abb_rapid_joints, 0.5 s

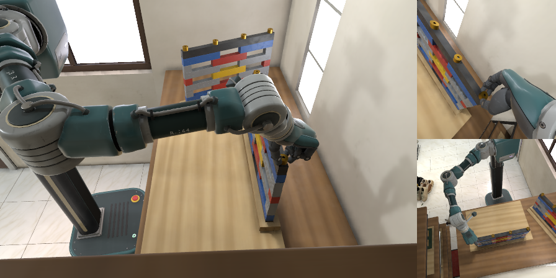R joints 86 65 -83 67 98 -57 -18, 640 -432 297, 0 1 -100, 96 29 0, 13, tips 14 33 124, 25 61 125, 6 59 125, -10 40 60, -21 40 54. Torso joints 769. Base. Camera 417 -797 743, 11 71 -70, 99 -17 -2
MoveAbsJ [86.1,65.1,-82.7,67.3,97.8,-57.0,-17.7], vmax, fine, tool0;
g_MoveTo 12.6;
Set_thumb [13.9,32.6,123.8];
Set_index [24.7,60.9,125.4];
Set_middle [5.5,59.4,124.6];
Set_ring [-9.8,39.7,59.7];
Set_little [-21.3,39.9,53.7];
Set_torso [768.6];
Set_base [0.0,0.0,0.0];

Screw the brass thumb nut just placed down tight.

MoveAbsJ [88.3,66.5,-86.9,73.5,86.4,-54.2,4.2], vmax, fine, tool0;
g_MoveTo 0.0;
Set_thumb [18.6,51.8,116.6];
Set_index [22.2,49.4,121.5];
Set_middle [5.4,50.7,120.8];
Set_ring [-9.8,41.5,56.1];
Set_little [-21.5,41.7,50.6];
Set_torso [771.0];
